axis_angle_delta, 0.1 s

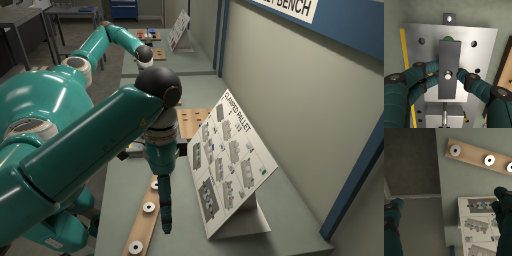R 362 -409 260, 0 0 -100, 0 100 0, 126, tips 0 -75 146, 12 74 147, -12 74 147. L 344 286 92, 2 1 -100, 100 0 2, 23, tips 0 21 145, 12 -19 147, -12 -20 146. Base. Camera 346 -761 663, 16 81 -56, 98 -17 3

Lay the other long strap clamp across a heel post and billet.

right index: 0.0 0.0 0.0; middle: 0.0 0.0 0.0
left position: 0.0 0.0 -0.5; gripper: 0.8; thumb: 0.0 -1.4 -0.4; index: 0.0 1.1 -0.4; middle: 0.0 0.9 -0.3
base: 0.0 0.0 0.0
